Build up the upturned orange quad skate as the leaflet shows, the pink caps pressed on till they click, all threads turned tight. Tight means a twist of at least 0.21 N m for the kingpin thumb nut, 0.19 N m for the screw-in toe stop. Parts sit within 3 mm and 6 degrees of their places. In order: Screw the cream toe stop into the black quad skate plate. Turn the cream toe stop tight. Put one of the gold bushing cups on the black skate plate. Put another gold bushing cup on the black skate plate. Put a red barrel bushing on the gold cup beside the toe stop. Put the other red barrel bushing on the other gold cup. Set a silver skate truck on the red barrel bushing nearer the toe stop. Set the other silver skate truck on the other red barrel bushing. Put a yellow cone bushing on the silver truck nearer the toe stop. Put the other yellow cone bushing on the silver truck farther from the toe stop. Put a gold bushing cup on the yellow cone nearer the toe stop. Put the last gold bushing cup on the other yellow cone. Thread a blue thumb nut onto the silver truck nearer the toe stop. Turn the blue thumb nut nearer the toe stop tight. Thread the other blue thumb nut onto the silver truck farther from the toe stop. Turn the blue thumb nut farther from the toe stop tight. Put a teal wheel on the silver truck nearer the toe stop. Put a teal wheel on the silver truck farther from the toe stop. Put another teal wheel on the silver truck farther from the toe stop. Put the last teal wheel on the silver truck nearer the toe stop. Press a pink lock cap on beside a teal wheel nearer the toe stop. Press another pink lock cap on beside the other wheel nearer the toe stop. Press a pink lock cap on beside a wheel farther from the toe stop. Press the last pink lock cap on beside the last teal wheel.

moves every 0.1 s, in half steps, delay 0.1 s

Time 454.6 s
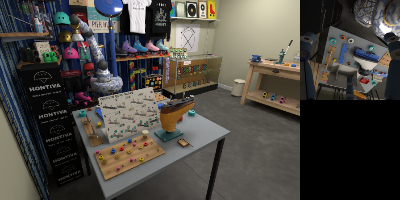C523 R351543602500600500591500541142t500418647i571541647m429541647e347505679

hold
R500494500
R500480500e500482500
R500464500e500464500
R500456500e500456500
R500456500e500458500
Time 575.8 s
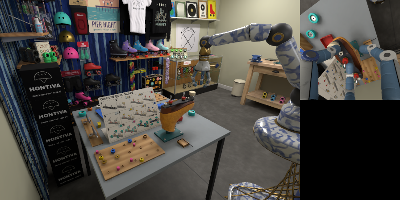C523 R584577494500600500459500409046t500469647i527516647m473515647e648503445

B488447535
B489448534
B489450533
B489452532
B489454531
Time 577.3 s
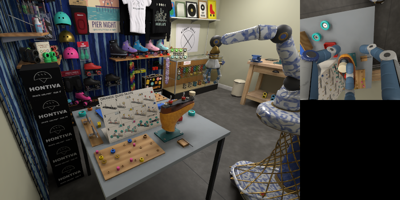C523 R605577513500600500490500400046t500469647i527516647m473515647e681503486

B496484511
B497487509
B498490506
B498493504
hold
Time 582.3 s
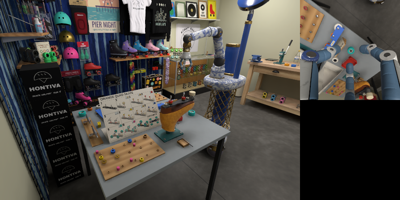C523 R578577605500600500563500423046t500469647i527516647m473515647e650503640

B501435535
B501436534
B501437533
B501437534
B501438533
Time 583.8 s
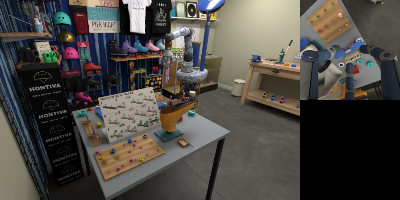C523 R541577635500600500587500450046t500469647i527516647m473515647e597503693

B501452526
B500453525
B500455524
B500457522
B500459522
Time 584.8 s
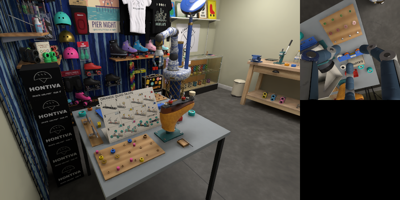C523 R521577644500600500594500467046t500469647i527516647m473515647e565503711

B500471515
B500473514
B500476513
B500479512
B500481511
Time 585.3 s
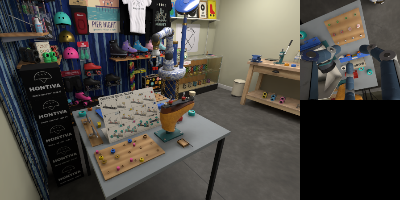C523 R514577646500600500596500472046t500469647i527516647m473515647e554503716

B500483509
B500485507
B500488506
B500490505
B500493504
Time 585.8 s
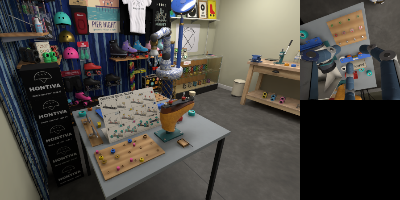C523 R510577647500600500597500475046t500469647i527516647m473515647e548503718

B500495503
hold
hold
hold
B501498501
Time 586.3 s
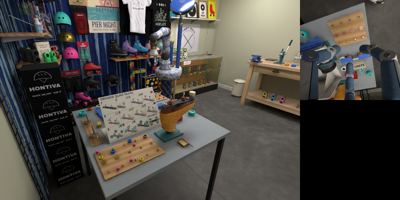C523 R509577648500600500597500476046t500469647i527516647m473515647e546503719

B502494504
B504489507
B506484509
B508479512
B511473516
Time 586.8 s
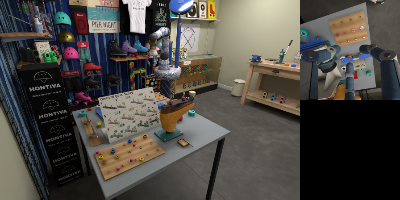C523 R507577646500600500597500478046t500469647i527516647m473515647e543503718

B513469519
B514464521
B516460524
B518456527
B520453529
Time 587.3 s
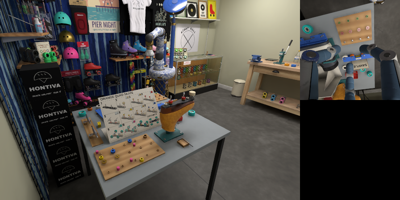C523 R498577641500600500599500485046t500469647i527516647m473515647e528503715

B521449531
B522445533
B524442535
B525439536
B526437537
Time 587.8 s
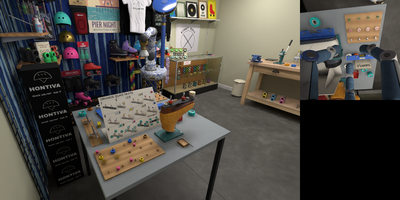C523 R485577631500600500600500497046t500469647i527516647m473515647e506503708

B527435539
B528435540
B529433541
B529432541
B529432541
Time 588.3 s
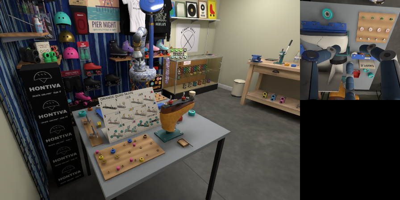C523 R470577616500600500599500512046t500469647i527516647m473515647e480503695

B528432541
B528432541
B528433540
B528435540
B527436539
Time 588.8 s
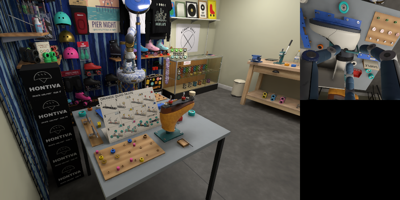C523 R457577598500600500596500527046t500469647i527516647m473515647e454503678

B526438538
B525440536
B524443534
B522446532
B521449530
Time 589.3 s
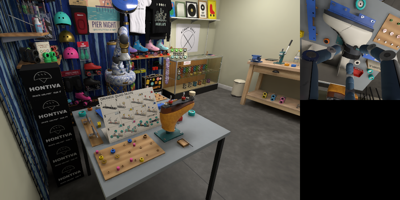C523 R448577580500600500591500540046t500469647i527516647m473515647e434503659

B519453529
B517457526
B516461524
B514465521
B512470518
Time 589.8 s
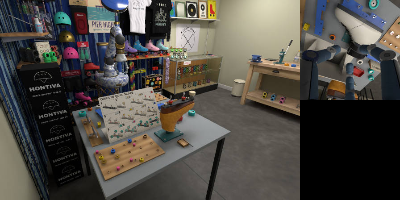C523 R443577566500600500587500550046t500469647i527516647m473515647e421503643

B510475515
B508480512
B506485509
B504490506
hold
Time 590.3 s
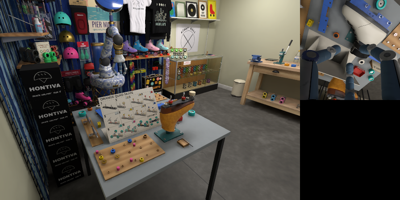C523 R441577559500600500584500554046t500469647i527516647m473515647e415503635

hold
hold
hold
hold
hold
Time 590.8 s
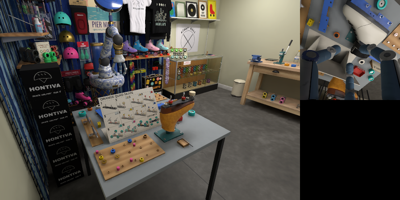C523 R441577558500600500584500555046t500469647i527516647m473515647e414503634

R488506490
R473514477500502500500
R457526461500506500500
R444536452500510500500
R430546438500514500500
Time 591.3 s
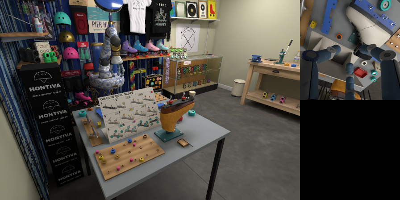C523 R436580554500600500585500553046t500469647i527516647m473515647e413505631

R422554430500516500500
R420560429500522500500
R420564429498528500500
R424566430498534500500e490552438
R424568432498540500500e488558438
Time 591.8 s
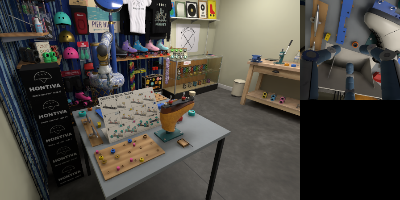C523 R415595536500600501593500537046t500469647i527516647m473515647e409514615

R426572434498548500500e482564439
R428578436498554500500
R430582442498560500500
R434588448498564500500
R445592458498560500500
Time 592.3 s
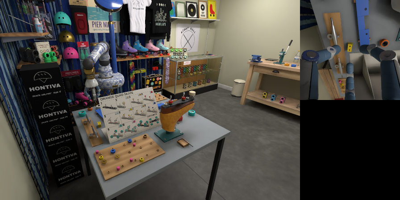C523 R394616520500600501600500491046t500469647i527516647m473515647e403533598

R457592469498552500500
R475578483498536500500
R490556492498520500500
R496530498
hold
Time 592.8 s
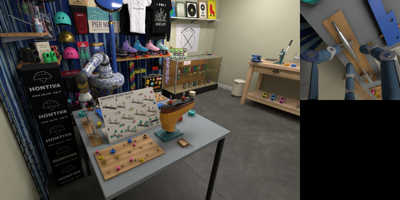C523 R384637513500600501588500453046t500469647i527516647m473515647e397550589

hold
R502498500
hold
hold
R492524490
R485548484500498500500
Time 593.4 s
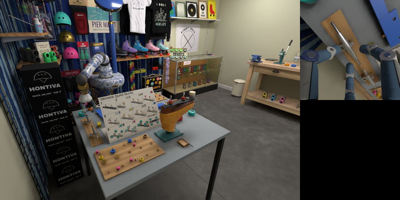C523 R384639513500600500588500452046t500469647i527516647m473515647e397551589

R490546488
R498528496
R500520500
R500520500
R500518500
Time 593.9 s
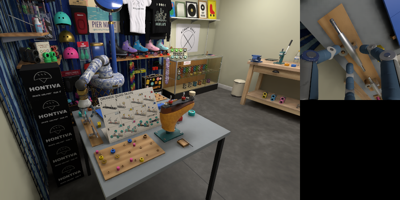C523 R382648511500600500588500453046t500469647i527516647m473515647e394560587

R500516500
hold
R500502500
hold
hold
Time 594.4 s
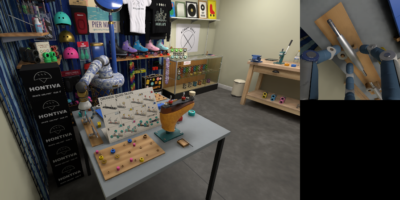C523 R382652511500600500588500453046t500469647i527516647m473515647e394562586

Rt500503500i497498500m504499500
Rt500505500i495497500m505498500
Rt500505500m505497500
Rt500505500i495497500m505497500
Rt500505500i495497500m505497500
Rt500505500i495497500m505497500
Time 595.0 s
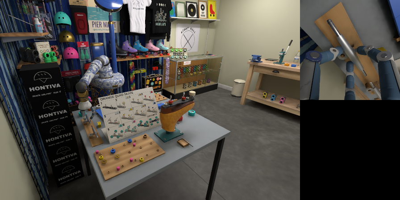C523 R382652511500600500588500453033t500476647i521512647m479512647e394562586

Rt500505500i495497500m505497500
Rt500503500i499499500m503498500
Rt500503498i494497497m505498497
Rt500505497i490494494m508497495
R500496500m507497496
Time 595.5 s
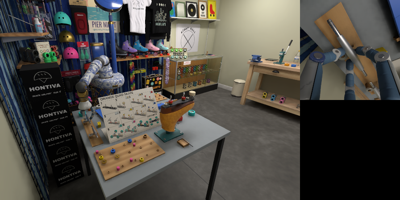C523 R382652511500600500588500453024t500481646i519511647m484509646e394562586

R500480500i491495496
R498460500500498500500m504499499
R496432508500484500500i491495496e512450514
R493408520500468502500
R485394540500448500500m504500499
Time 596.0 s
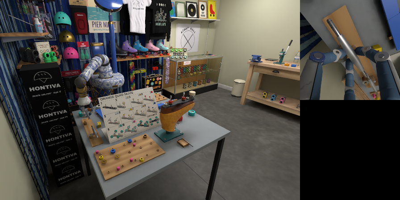C523 R381641512500600500592500461020t500483645i519510647m486507645e395555588

R474392561500432500500
R468396577500428500500
R469404589502432502500m504501499
R467412595502438502500
R467418597502446500500e485404583
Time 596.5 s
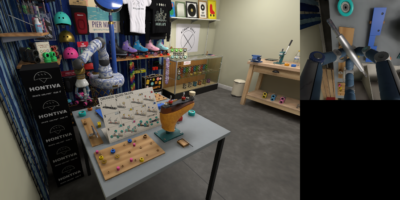C523 R375614531500600499598500519020t500483645i518510647m486507645e395523602

R465420601502456500500
R465422605502464502500
R463426605504470502500
R463430607504474502500
R461432607502480502500
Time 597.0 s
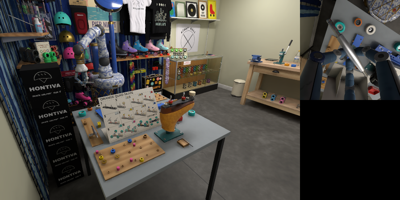C523 R366593559500600499585500553020t500483645i518510647m486507645e390499628

R461432609502484500500
R461434609504486500500
R461436609504488500500
R461438607502490502500
R463442599502492502500
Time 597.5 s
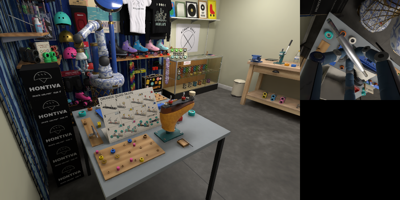C523 R358576589501600499577500564019t500483645i518510647m486507645e379488661

R470454579502494500500
R480468557
R489484530504498502500m504501499
hold
R498498498
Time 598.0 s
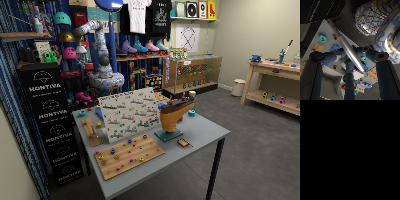C523 R353567605500600499574500567020t500483645i518510647m486507645e373489683

hold
hold
hold
hold
B499502499
B498505497
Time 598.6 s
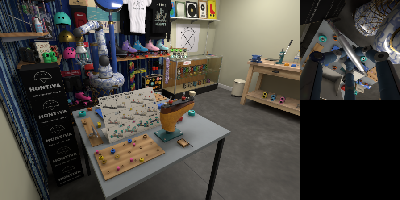C523 R352567605500600500574500567020t500483645i518510647m486507645e373489682

B497508495
Rt500501500m504502499 B497510494
B496512493
B495515491
B494518489
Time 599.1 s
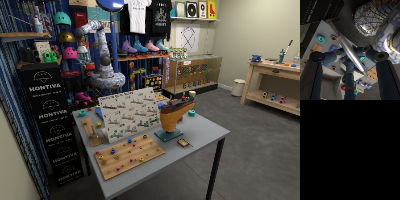C523 R354567609500600500575500566020t500483645i518510647m486507645e376489686

B493520488
B493522487
B492524486
B491526485
B490529483
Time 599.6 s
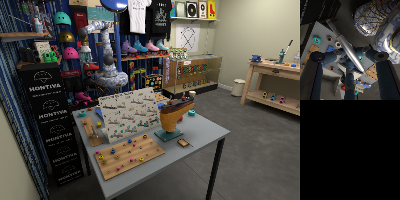C523 R358567619500600500578500562020t500483645i518510647m486507645e384489695

B490531482
B490532480
B489534479
B488536479
B487537478
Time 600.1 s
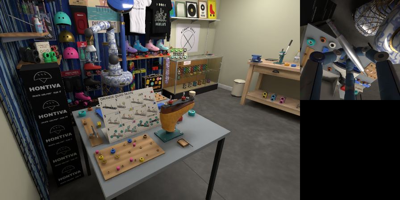C523 R365567634500600500582500557020t500483645i518510647m486507645e396489707

B487539477
B487541476
B487542475
B486543474
B486544474
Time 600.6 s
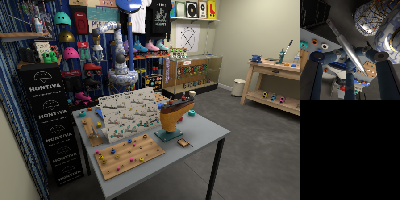C523 R376567652500600500587500549020t500483645i518510647m486507645e414489722

B485545474
B485546473
B485546472
B485546472
B485547472
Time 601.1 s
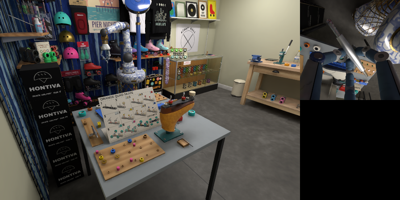C523 R390567671500600500592500540020t500483645i518510647m486507645e435489737

B485548472
B485547472
B485547472
B485547473
B485547473
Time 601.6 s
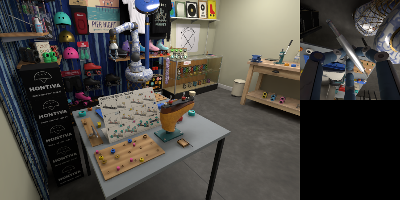C523 R407567689500600500595500530020t500483645i518510647m486507645e458489751

B485546473
Rm503501499 B485545473
B486544473
B486543474
Ri491495496 B486543475
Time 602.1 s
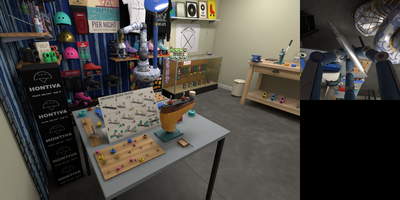C523 R425567705500600500598500520020t500483645i518510647m486507645e482489761

B486542476
B487540476
Rm503502499 B488539477
B488537478
B488535479
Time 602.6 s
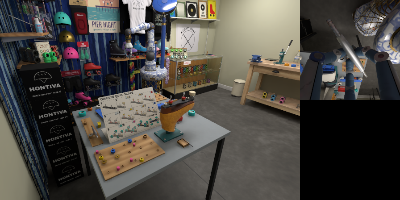C523 R443567718500600500599500511020t500483645i518510647m486507645e505489768

B489533480
B490532481
B490530482
B490528483
B491526485
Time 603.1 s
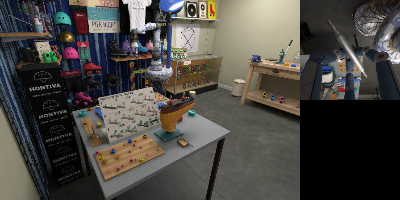C523 R458567727500600500600500503020t500483645i518510647m486507645e524489772

B492524486
B493521487
B494519489
B495517490
B495514492
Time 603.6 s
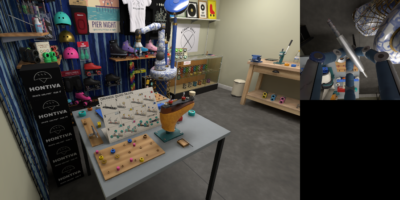C523 R469567733500600500600500498020t500483645i518510647m486507645e537489775

B496511493
B497509494
B498507496
B498504498
hold
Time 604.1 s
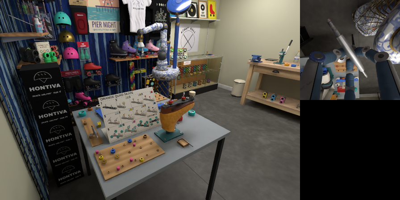C523 R474567735500600500600500496020t500483645i518510647m486507645e543489775

B500501499
B501503498
B500505497
B500507496
B500509495
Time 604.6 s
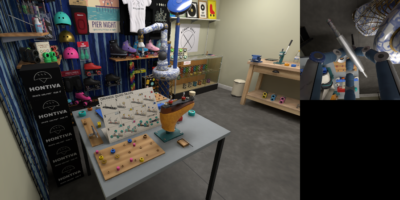C523 R475567735500600500600500495020t500483645i518510647m486507645e544489775

B500511494
B500513493
B501516492
B501518491
B500519489
